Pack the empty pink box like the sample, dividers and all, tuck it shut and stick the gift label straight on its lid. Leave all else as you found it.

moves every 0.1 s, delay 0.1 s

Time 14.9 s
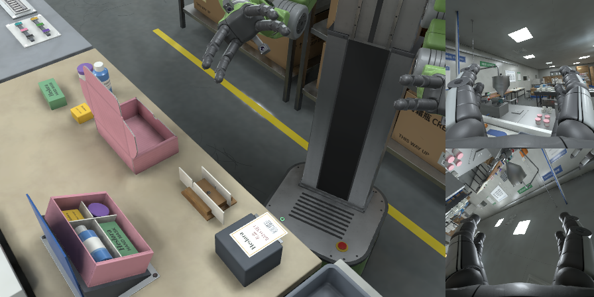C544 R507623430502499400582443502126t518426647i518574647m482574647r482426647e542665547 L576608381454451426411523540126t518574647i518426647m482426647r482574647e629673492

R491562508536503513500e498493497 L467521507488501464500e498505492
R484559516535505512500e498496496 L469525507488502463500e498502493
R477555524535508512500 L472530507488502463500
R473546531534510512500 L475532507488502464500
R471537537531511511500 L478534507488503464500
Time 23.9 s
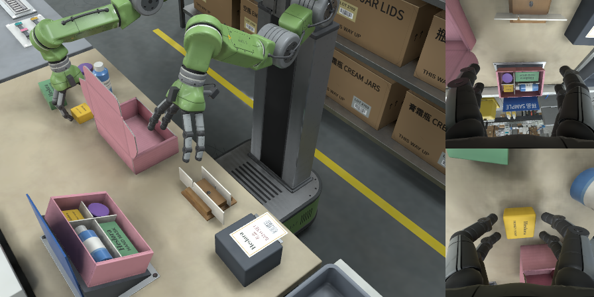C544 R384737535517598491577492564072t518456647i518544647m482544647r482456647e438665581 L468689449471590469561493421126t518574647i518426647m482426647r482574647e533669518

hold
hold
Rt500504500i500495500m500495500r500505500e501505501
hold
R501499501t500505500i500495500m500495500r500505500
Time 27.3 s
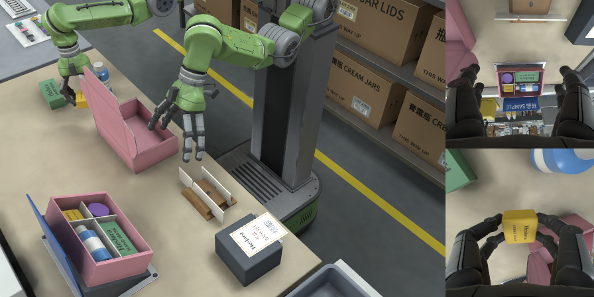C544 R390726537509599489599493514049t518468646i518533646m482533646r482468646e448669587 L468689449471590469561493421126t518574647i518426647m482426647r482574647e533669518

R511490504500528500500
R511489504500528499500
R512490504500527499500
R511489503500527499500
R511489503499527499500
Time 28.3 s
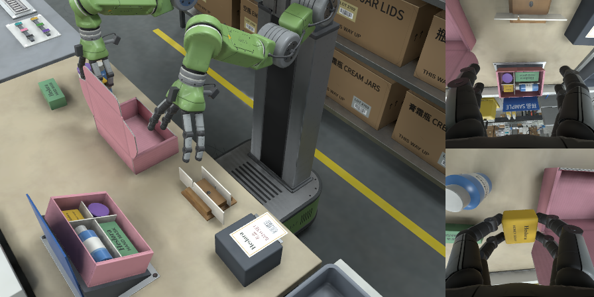C544 R402714540495599484558490419049t518468646i518533646m482533646r482468646e466668596 L468689449471590469561493421126t518574647i518426647m482426647r482574647e533669518

R514487497499527499500
R515488494499527498500
R516490492500527498500
R516493490501528498500
R515496488502528499500e502500491 Le499499499
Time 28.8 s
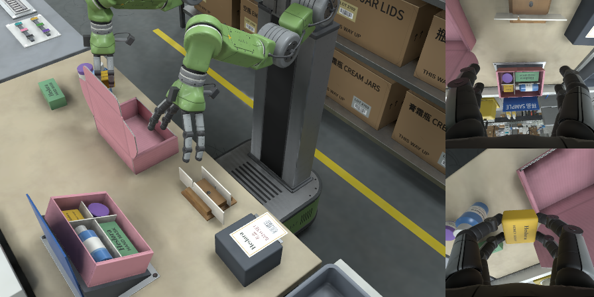C544 R409708537489599487511488401049t518468646i518533646m482533646r482468646e471664596 L468689449471590469561493421126t518574647i518426647m482426647r482574647e533669518

R515498487502527499500e501501489
R515501487502527499500e501498489
R515503487502527500500
R515506487502527500500
R514507486502528501500
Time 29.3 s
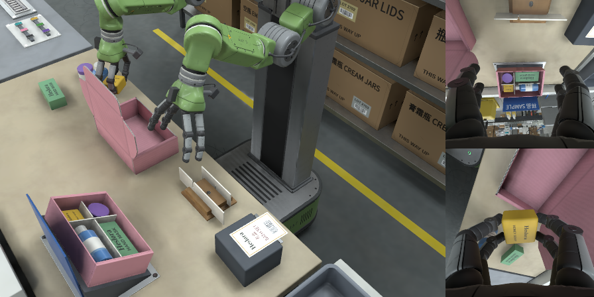C544 R416709530486599497466492406049t518468646i518533646m482533646r482468646e472663592 L468689449471590469561493421126t518574647i518426647m482426647r482574647e533668518

R513509485502528502500
R511512485501526502500
R508516487501522502500
R504517489501516502500
R502511494500508502500
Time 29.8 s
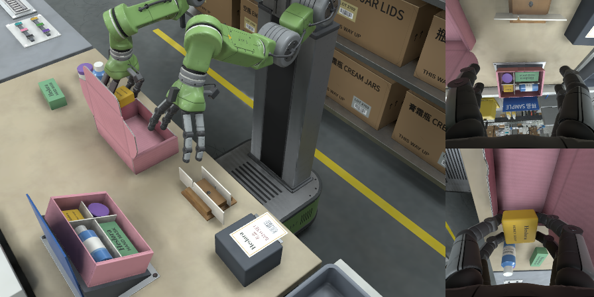C544 R422715523485598508426494433049t518468646i518533646m482533646r482468646e472660584 L468689449471590469561493421126t518574647i518426647m482426647r482574647e533668518

hold
R501499502499500500500
hold
R500501501
R498509499
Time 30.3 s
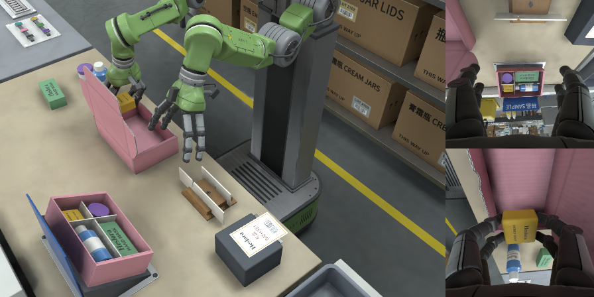C544 R423718521484598509421493439049t518468646i518533646m482533646r482468646e471661582 L468689449471590469561493421126t518574647i518426647m482426647r482574647e533668518

R495519498500501500500
R494525498
R495527498
R497526499
R499524501
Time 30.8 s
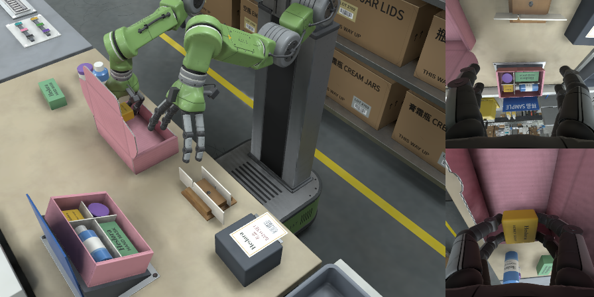C544 R420729520484598510421493439049t518468646i518533646m482533646r482468646e470664580 L468689448471590469561493421126t518574647i518426647m482426647r482574647e533668518

R501520502
R501515501t500509498i500487497m500487497r500513497
R501508501t500503499i500495499m500495499r500504499
Rt500499500i500501500m500501500r500499500
R500499501t500499500i500501500m500501500r500499500
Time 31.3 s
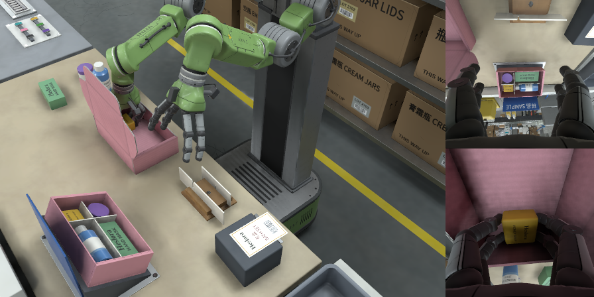C544 R420739520484598510421493439050t518467646i518533646m482533646r482467646e469668580 L468689449471590469561493421126t518574647i518426647m482426647r482574647e533668518

Rt500499500i500502500m500502500r500499500
Rt500498500i500502500m500502500r500498500
Rt500496500i500504500m500504500r500496500
hold
hold
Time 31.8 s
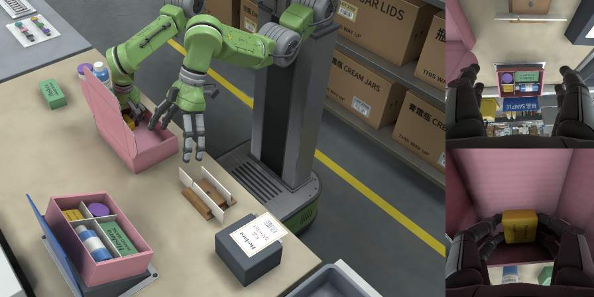C544 R420739519484598509421493439056t518464646i518536647m482536647r482464646e469668580 L468689449471590469561493421126t518574647i518426647m482426647r482574647e533668518

Rm500501500
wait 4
R500500501
hold
hold
hold
R500497500497499504500
R499495499494498508500
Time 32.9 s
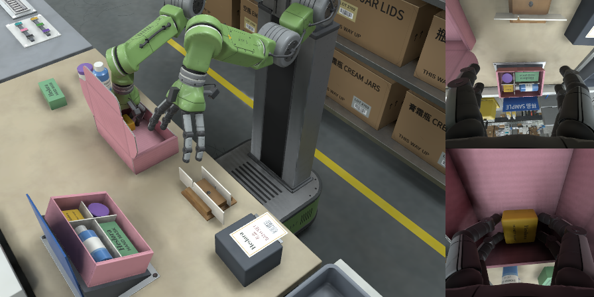C544 R419738519482598508421490439061t518462646i518538647m482538647r482462646e470668581 L468690448471590469561493421126t518574647i518426647m482426647r482574647e533668518

R498494498491497512500
R498493497489497514500
R498493498488496515500
R497493498488496515500
R497494498488496515500
